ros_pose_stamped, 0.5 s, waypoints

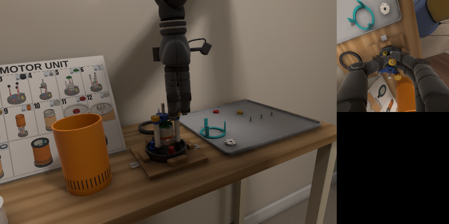R 519 -74 133, -1 0 -100, -73 68 0, 10, tips 0 -21 175, 15 3 173, -15 20 178. Base. Camera 163 308 307, 68 -66 -32, -71 -70 -7
pose: {position: {x: 0.5193, y: -0.0740, z: 0.1335}, orientation: {x: 0.397, y: -0.918, z: 0.001, w: 0.003}}
gripper: {position: 0.0102}
thumb: {thumb_x: 0.0000, thumb_y: -0.0213, thumb_z: 0.1754}
index: {index_x: 0.0152, index_y: 0.0028, index_z: 0.1727}
middle: {middle_x: -0.0152, middle_y: 0.0199, middle_z: 0.1776}
base: {forward: 0.0000, left: 0.0000, turn_left: 0.000}

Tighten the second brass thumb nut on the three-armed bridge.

pose: {position: {x: 0.5251, y: -0.0762, z: 0.1345}, orientation: {x: 0.751, y: -0.661, z: -0.001, w: 0.001}}
gripper: {position: 0.0088}
thumb: {thumb_x: 0.0000, thumb_y: -0.0194, thumb_z: 0.1752}
index: {index_x: 0.0152, index_y: 0.0090, index_z: 0.1758}
middle: {middle_x: -0.0152, middle_y: 0.0178, middle_z: 0.1781}
base: {forward: 0.0001, left: 0.0000, turn_left: 0.000}
